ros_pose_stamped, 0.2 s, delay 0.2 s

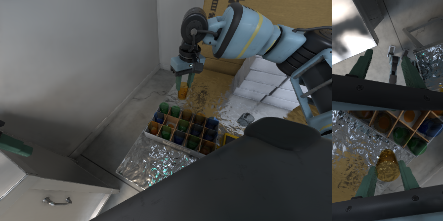R 506 -261 176, 2 1 -100, 5 100 1, 42. L 419 257 221, -1 1 -100, 2 -100 -1, 57. Base. Head -26 52. Camera 202 -33 480, 56 -27 -79, -43 -90 0
right_pose: {position: {x: 0.5061, y: -0.2614, z: 0.1761}, orientation: {x: 0.027, y: 1.000, z: 0.003, w: 0.009}}
right_gripper: {position: 0.0419}
left_pose: {position: {x: 0.4193, y: 0.2572, z: 0.2214}, orientation: {x: -1.000, y: -0.012, z: 0.004, w: 0.006}}
left_gripper: {position: 0.0569}
base: {forward: 0.0000, left: 0.0000, turn_left: 0.000}
head: {pan: -0.449, tilt: 0.904}

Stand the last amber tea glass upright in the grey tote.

right_pose: {position: {x: 0.4509, y: -0.1895, z: 0.1695}, orientation: {x: 0.026, y: 1.000, z: 0.006, w: 0.004}}
right_gripper: {position: 0.0328}
left_pose: {position: {x: 0.4194, y: 0.2570, z: 0.2213}, orientation: {x: -1.000, y: -0.012, z: 0.004, w: 0.006}}
